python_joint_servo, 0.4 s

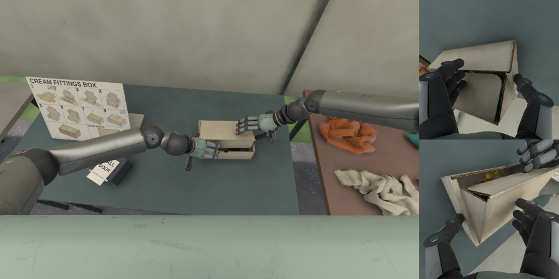R joints 73 46 -112 82 -28 22 45, 551 -168 915, 6 63 -78, 7 77 63, 91, tips 0 -56 144, 23 55 146, 0 52 147, -23 53 147. L joints 42 36 -80 102 -33 -38 7, 492 15 892, 37 -41 -83, 42 87 -24, 91, tips 0 56 145, 23 -53 147, 0 -53 146, -23 -52 147. Torso joints 903. Base. Head 0 60. Camera 120 -2 1613, 50 0 -87, 0 -100 0
right.servo_j([1.281, 0.799, -1.960, 1.423, -0.484, 0.386, 0.785])
right.gripper.move(0.091)
right.move_thumb(0.000, -0.056, 0.144)
right.move_index(0.023, 0.055, 0.146)
right.move_middle(0.000, 0.052, 0.147)
right.move_ring(-0.023, 0.053, 0.147)
left.servo_j([0.736, 0.635, -1.396, 1.787, -0.568, -0.662, 0.119])
left.gripper.move(0.091)
left.move_thumb(0.000, 0.056, 0.145)
left.move_index(0.023, -0.053, 0.147)
left.move_middle(0.000, -0.053, 0.146)
left.move_ring(-0.023, -0.052, 0.147)
torso.move(0.903)
base.move(0.000, 0.000, 0.000)
head.move(0.001, 1.048)

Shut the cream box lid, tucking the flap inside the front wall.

right.servo_j([1.310, 0.760, -1.985, 1.455, -0.533, 0.290, 0.774])
right.gripper.move(0.089)
right.move_thumb(0.000, -0.053, 0.145)
right.move_index(0.023, 0.052, 0.147)
right.move_middle(0.000, 0.053, 0.147)
left.servo_j([0.740, 0.640, -1.400, 1.783, -0.561, -0.628, 0.088])
left.gripper.move(0.076)
left.move_thumb(0.000, 0.050, 0.145)
left.move_ring(-0.023, -0.053, 0.146)
